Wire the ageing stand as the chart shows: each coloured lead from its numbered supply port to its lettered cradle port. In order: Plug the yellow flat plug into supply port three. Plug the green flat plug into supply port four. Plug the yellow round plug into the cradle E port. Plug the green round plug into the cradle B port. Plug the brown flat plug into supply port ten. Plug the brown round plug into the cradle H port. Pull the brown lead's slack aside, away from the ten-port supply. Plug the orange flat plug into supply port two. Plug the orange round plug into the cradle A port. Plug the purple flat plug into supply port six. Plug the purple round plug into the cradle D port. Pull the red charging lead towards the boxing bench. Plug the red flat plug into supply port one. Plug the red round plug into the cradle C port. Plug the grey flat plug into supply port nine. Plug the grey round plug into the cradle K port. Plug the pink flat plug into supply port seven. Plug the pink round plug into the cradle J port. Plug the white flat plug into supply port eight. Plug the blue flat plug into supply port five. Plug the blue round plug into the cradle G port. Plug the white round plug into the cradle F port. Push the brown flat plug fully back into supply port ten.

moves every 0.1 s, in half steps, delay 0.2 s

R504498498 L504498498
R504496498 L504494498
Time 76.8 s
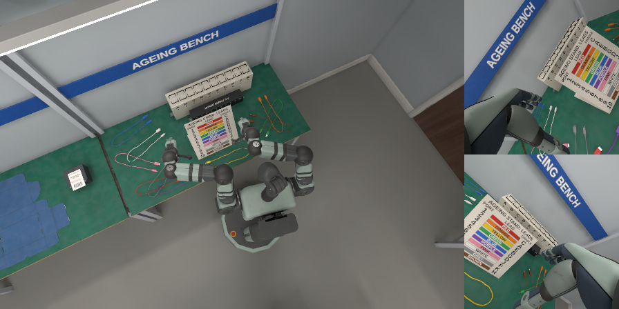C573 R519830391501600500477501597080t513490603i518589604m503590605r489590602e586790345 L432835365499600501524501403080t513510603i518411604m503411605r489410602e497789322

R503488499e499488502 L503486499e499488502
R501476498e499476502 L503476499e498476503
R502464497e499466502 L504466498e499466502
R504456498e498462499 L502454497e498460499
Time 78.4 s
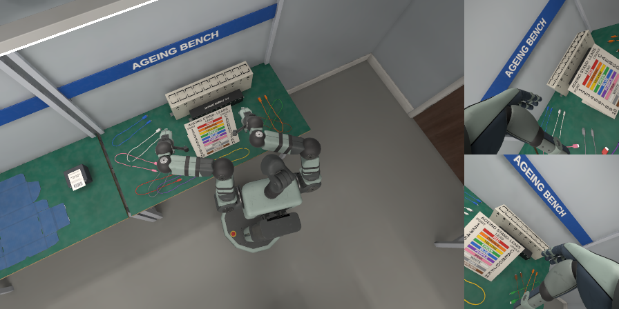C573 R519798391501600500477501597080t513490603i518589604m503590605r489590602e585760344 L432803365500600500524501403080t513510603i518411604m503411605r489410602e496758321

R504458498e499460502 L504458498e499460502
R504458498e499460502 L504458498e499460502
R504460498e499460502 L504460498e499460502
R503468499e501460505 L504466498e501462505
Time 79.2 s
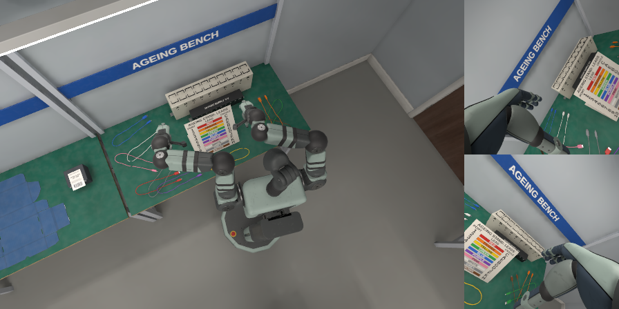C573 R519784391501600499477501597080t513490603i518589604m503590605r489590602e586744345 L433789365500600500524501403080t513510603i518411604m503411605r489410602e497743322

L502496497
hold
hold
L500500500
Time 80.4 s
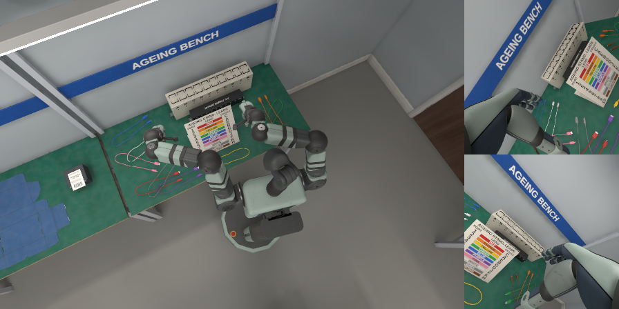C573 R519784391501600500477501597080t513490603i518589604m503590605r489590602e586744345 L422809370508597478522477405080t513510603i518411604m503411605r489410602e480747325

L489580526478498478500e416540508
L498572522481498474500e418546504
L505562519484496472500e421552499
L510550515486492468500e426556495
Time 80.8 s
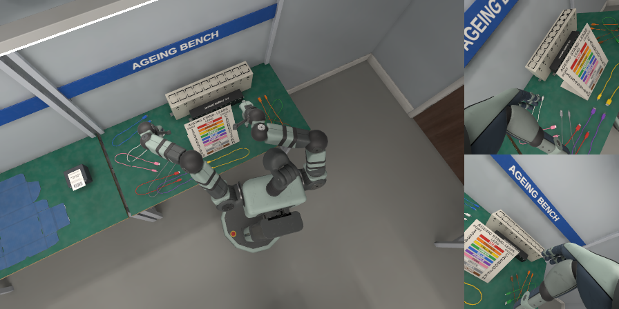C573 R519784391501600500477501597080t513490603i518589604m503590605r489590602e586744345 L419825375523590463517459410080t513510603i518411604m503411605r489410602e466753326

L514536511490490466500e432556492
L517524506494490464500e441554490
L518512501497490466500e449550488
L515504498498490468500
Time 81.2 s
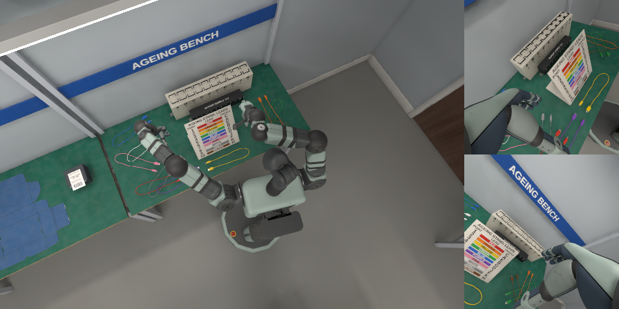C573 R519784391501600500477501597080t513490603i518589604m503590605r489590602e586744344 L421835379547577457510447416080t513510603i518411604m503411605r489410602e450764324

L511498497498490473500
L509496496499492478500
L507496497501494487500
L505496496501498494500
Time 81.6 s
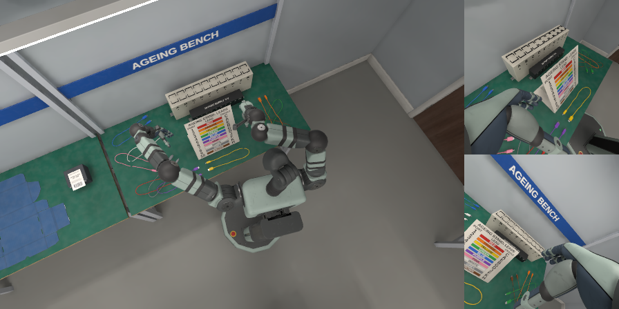C573 R519784391501600500477501597080t513490603i518589604m503590605r489590602e586744345 L425836379568562461503444417080t513510603i518411604m503411605r489410602e440775321

hold
hold
hold
hold
hold
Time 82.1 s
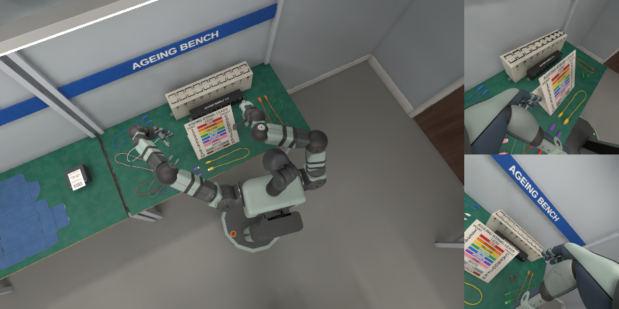C573 R519784391501600500477501597080t513490603i518589604m503590605r489590602e586744345 L425836378570560462502445417080t513510603i518411604m503411605r489410602e439776320

hold
L507498497
L507496497
L505496496
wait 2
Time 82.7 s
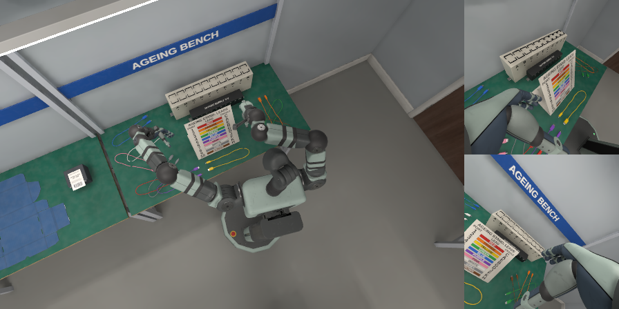C573 R519784391501600500477501597080t513490603i518589604m503590605r489590602e586744345 L425836378570560462502445417080t513510603i518411604m503411605r489410602e439775319

hold
Lm500503500
Li498500500m500520498r500513501
Li496500500m501543483r500537494
Li496500500m502547463r502553471
Li497500500m501530463r502541456
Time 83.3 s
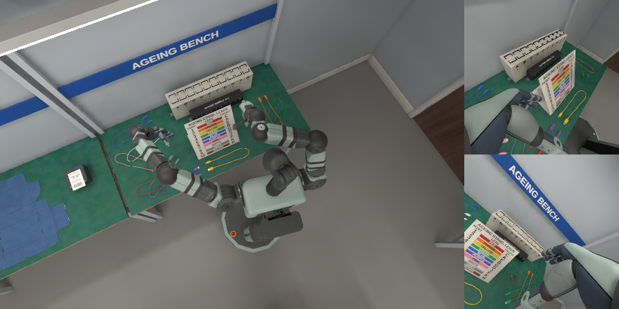C573 R519784391501600500477501597080t513490603i518589604m503590605r489590602e586744345 L425836378570560462502445417080t513510603i517411604m503423605r489417603e439775319

Lm501511477r502520464
Lr501504482
Lm500501495r500501494
Lr500500496
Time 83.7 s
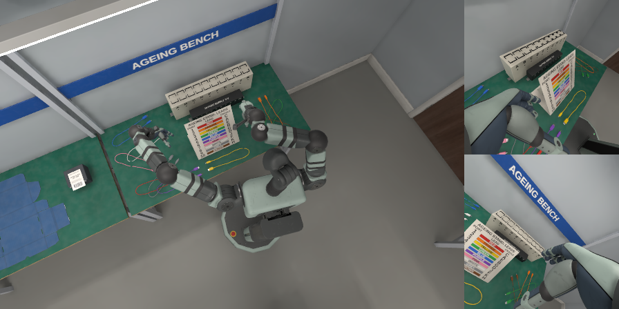C573 R519784391501600500477501597080t513490603i518589604m503590605r489590602e586744345 L425836378570560462502445417061t513511603i513411604m505462567r491466561e439775319

R506498501 Lr500499497
R510496511496500502500 Lr500499498
R518496528491502506500e512502514
R531496545489502510500e523502521
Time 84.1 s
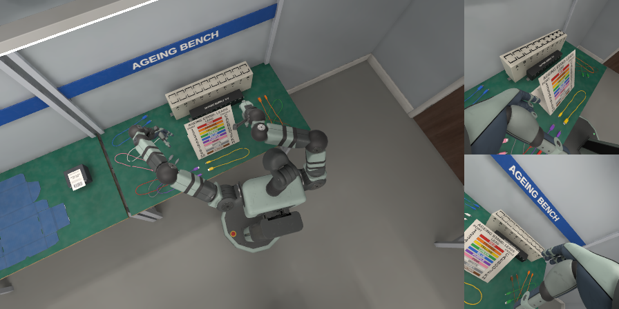C573 R519784391501600500477501597080t513490603i518589604m503590605r489590602e586744345 L425836378570560462502445417061t513511603i513411604m505463563r491467557e439775319

R544494562486502512500e532504529
R558496575482502515500e540506534
R573502584481502516500e549508539
R590508594478502517500e557514544
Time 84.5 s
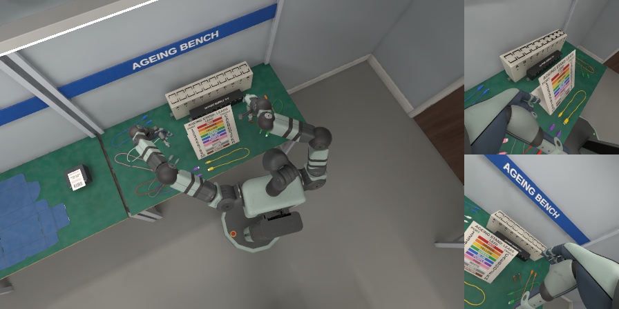C573 R526783403493599489478509597080t513490603i518589604m503590605r489590602e595745351 L425836378570560462502445417061t513511603i513411604m505463562r492466556e439775319

R609518598476502520500e563520547
R625530594476502520500e571526545
R643546589476502520500e574532544
R654560577476502520500e577540542
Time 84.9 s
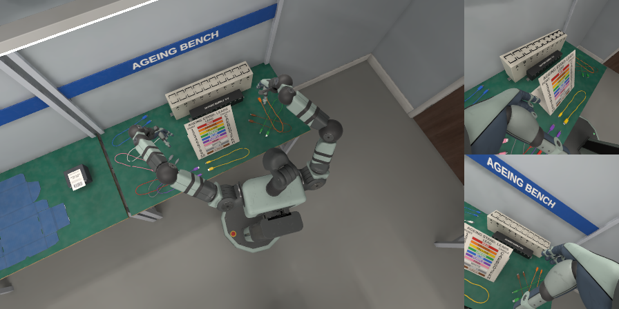C573 R543785421481595474478521595080t513490603i518589604m503590605r489590602e605747358 L425836378570560462502445417061t513511603i513411604m505463562r492466556e439775319

R663576559477500519500e578546538
R667586540476500516500e575548531
R664592519476500516500e569552525
R654596500477498514500e565554520
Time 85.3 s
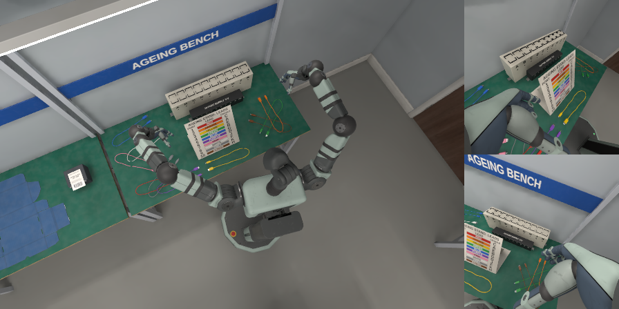C573 R581801439466582455474537589080t513490603i518589604m503590605r489590602e628758368 L425836378570560462502445417061t513511603i513411604m505463562r492466556e439775319

R640596484480498514500e559552515
R623590471482498510500
R606578464483498509500
R586564463486498508500
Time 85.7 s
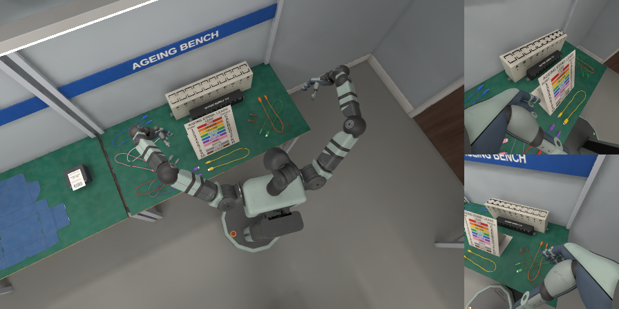C573 R613821438458569442468549581080t513490603i518589604m503590605r489590602e642769370 L426835378570560462502445417061t513511603i513411604m505463562r492466556e439775319

R563550466490498505500
R540534473493498503500
R519516484
R506504494498500499500
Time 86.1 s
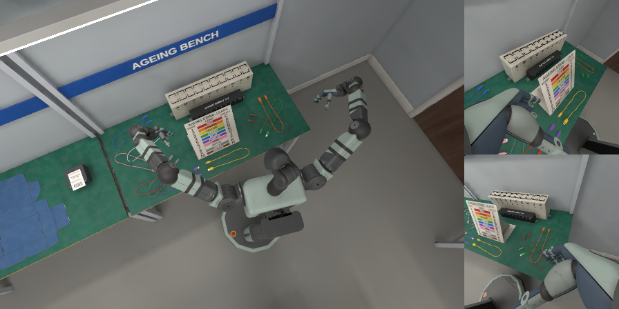C573 R631834430455561435464555576080t513490603i518589604m503590605r489590602e648776370 L426835378570560462502445417061t513511603i513411604m505463562r492466556e439775319

hold
R499498497500500500500
hold
hold
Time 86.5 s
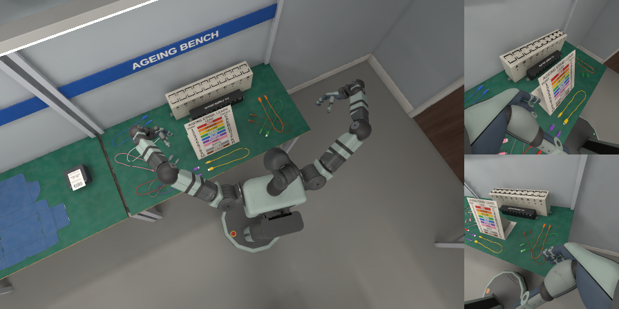C573 R632836429455560434464556575080t513490603i518589604m503590605r489590602e648776370 L425835378570560462502445417061t513511603i513411604m505463562r492466556e439775319

Ri499500500m500492500r500497501
Ri497500500m500471494r500480500
Ri496500500m501453476r501451484
Ri496500500m502458464r502449462
Rm502476467r502467457
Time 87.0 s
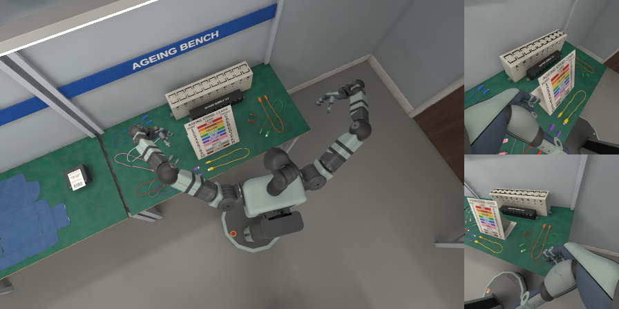C573 R632836429455560434464555575077t513490603i516589604m503570603r489577603e648776370 L426835378570560462502445417061t513511603i513411604m505463562r492466556e439775319

Rr501490472
Rm500498493r501498489
Rm500500495r500500495
Rr500500496 E496500
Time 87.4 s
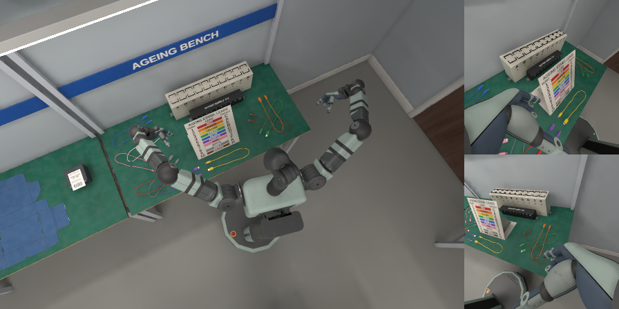C573 R632836429455560434464555575060t513489603i513588604m505537566r491534560e648776370 L426835378570560462502445417061t513511603i513411604m505463562r492466556e439775319

Rr500501497 E478501
E452503
E434505
E438504
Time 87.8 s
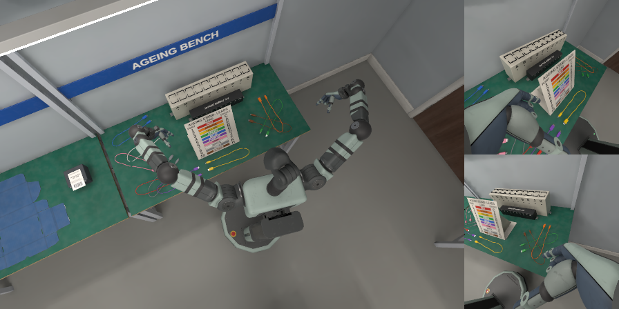C573 R632836429455560434464555575060t513489603i513588604m505537563r492534556e648776370 L425835378570560462502445417061t513511603i513411604m505463562r492466556e439775319

E460503
hold
hold
hold
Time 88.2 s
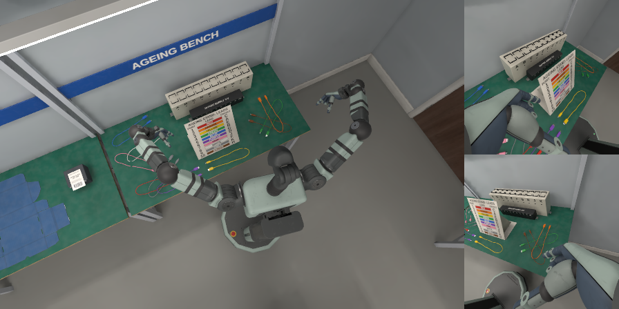C573 R632836429455560434464555575060t513489603i513588604m505537562r492534556e648776370 L426835378570560462502445417061t513511603i513411604m505463562r492466556e439775319

hold
hold
hold
B499502500
B495510500
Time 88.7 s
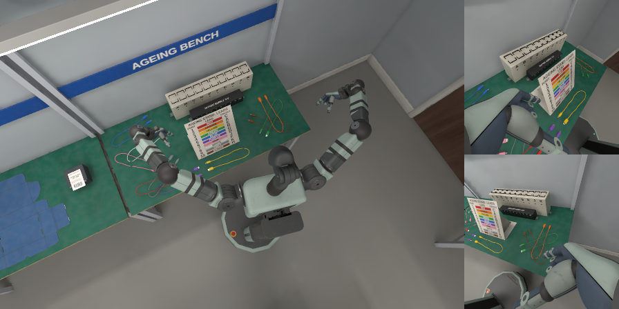C573 R632836429455560434464555575060t513489603i513588604m505537562r492534556e648776370 L426835378570560462502445417061t513511603i513411604m505463562r492466556e439775319

B489523500
B483536500
B479545500
B477549500
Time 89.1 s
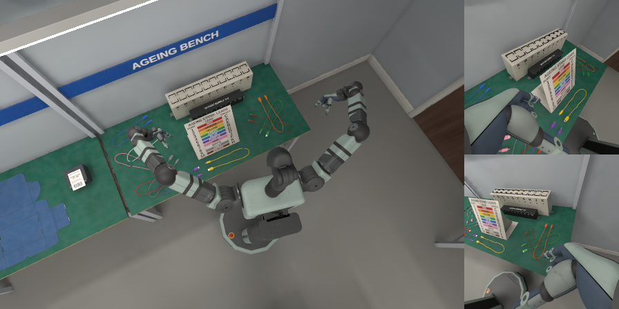C573 R626837424454559434463556575060t513489603i513588604m505537562r492534556e640775363 L419835373570560461502444417061t513511603i513411604m505463562r492466556e431775313

B478547500
B481541500
B486530500
B492516500
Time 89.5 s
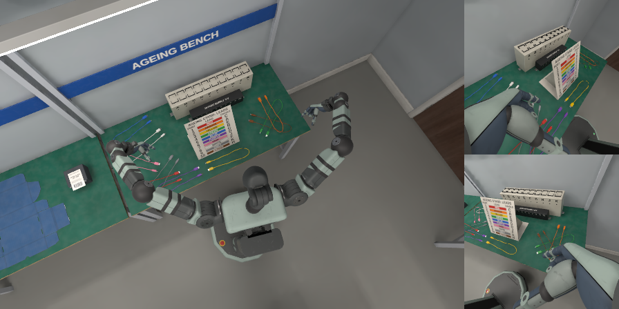C573 R607835408455561434464555575060t513489603i513588604m505537562r492534556e626776352 L400836358571560462502445416061t513511603i513411604m505463562r492466556e417775301

hold
hold
hold
R497496495
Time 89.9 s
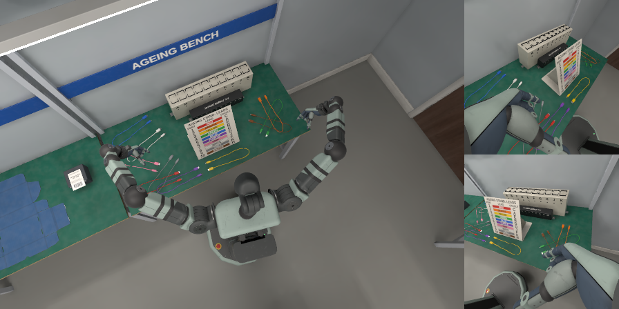C573 R603836405455560434464555575060t513489603i513588604m505537562r492534556e619777347 L396836355570560462502445417061t513511603i513411604m505463562r492466556e410775296

hold
hold
hold
hold
